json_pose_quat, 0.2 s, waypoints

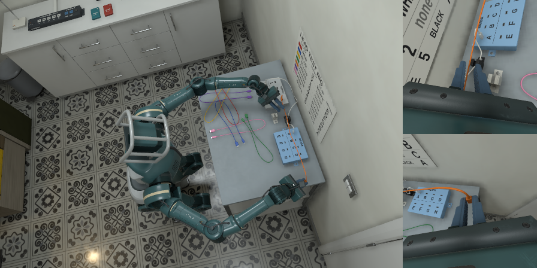R 709 -294 199, 71 27 -65, 35 -94 -2, 11. L 737 143 117, 53 -60 -60, -78 -9 -61, 18. Base. Camera 402 -608 1699, -7 41 -91, 97 -19 -16
{"right": {"position": [0.709, -0.294, 0.199], "rotation": [0.081, -0.893, -0.156, -0.413], "gripper": 0.011}, "left": {"position": [0.737, 0.143, 0.117], "rotation": [0.007, -0.585, 0.675, -0.449], "gripper": 0.018}, "base": [0.000, 0.000, 0.000]}

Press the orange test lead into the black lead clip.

{"right": {"position": [0.709, -0.295, 0.200], "rotation": [0.081, -0.895, -0.155, -0.410], "gripper": 0.000}, "left": {"position": [0.740, 0.141, 0.109], "rotation": [0.008, -0.586, 0.674, -0.449]}}
